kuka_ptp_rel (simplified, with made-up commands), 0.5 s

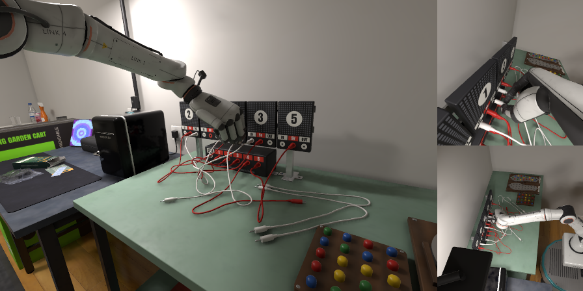R joints -10 32 72 -68 80 102, 806 -32 910, 42 0 -91, -1 -100 -1, 0, tips 29 53 176, 30 78 178, 9 62 104, -14 58 93, -30 56 83. Torso joints 328. Base. Camera 224 -402 1097, 77 58 -28, 59 -81 -6

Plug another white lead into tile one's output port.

PTP_REL {A1 0.04, A2 0.05, A3 -0.06, A4 0.04, A5 -0.02, A6 -0.05}
SET_thumb({thumb_x 1.4, thumb_y 23.1, thumb_z -9.8})
SET_index({index_x -0.6, index_y -7.6, index_z -1.8})
